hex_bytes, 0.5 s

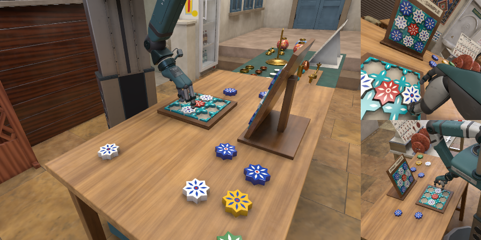R 13 335 722, 17 98 8, 52 -2 -86, 37, tips 15 11 125, 15 82 125, 6 44 74. Base. Camera 392, -2 49 87, 100 4 0

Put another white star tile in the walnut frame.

3FB8EA6A57A770DA839D6800800800800800800800800800800800800
